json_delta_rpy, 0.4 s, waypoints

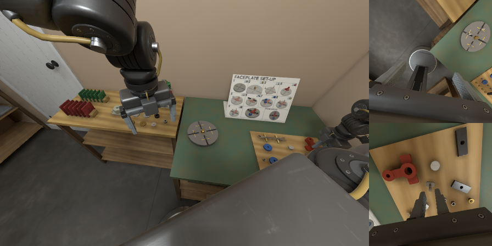R 136 -810 87, 0 0 -100, -86 51 0, 22. L 384 -45 389, 0 0 -100, 0 -100 0, 110. Base. Camera 121 -31 674, 60 -26 -76, -40 -92 0

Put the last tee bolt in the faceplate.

{"right": {"position": {"x": 0.9, "y": 0.6, "z": -45.1}, "rotation": {"roll": -0.5, "pitch": -0.1, "yaw": -0.1}}, "left": {"position": {"x": 0.2, "y": -0.2, "z": -0.1}}}
